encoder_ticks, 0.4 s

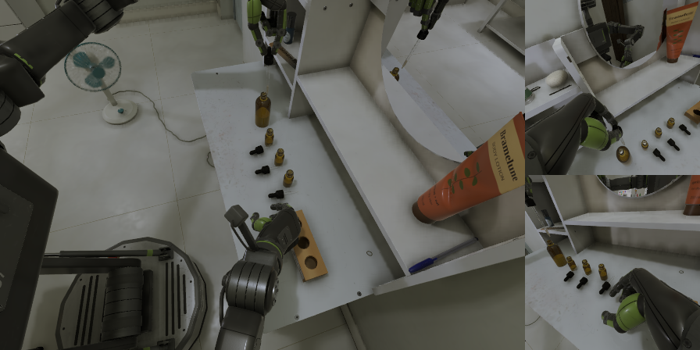R joints 71 32 -83 100 -118 37 -110, 499 55 55, -19 64 -74, 96 29 0, 17, tips 15 24 124, 15 69 125, 6 43 74, -10 40 66, -22 39 60. L joints 86 65 -57 84 92 -74 21, 554 351 254, 3 -36 -93, -100 6 -6, 0, tips 15 -36 124, 16 -57 126, 7 -44 73, -10 -40 65, -21 -39 59. Torso joints 279. Base. Camera 428 -161 594, 13 50 -86, 98 -19 4
2857,2417,1104,3185,710,2465,799,17,15,24,124,15,69,125,6,43,74,-10,40,66,-22,39,60,3025,2786,1396,3007,3095,1204,2291,0,15,-36,124,16,-57,126,7,-44,73,-10,-40,65,-21,-39,59,279,0,0,2048

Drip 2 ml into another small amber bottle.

2857,2417,1104,3185,709,2466,800,17,15,24,124,15,69,125,6,43,74,-10,40,66,-21,39,60,2992,2705,1393,3046,3089,1231,2296,0,15,-38,124,17,-55,125,7,-44,74,-10,-40,65,-21,-39,59,279,0,0,2048
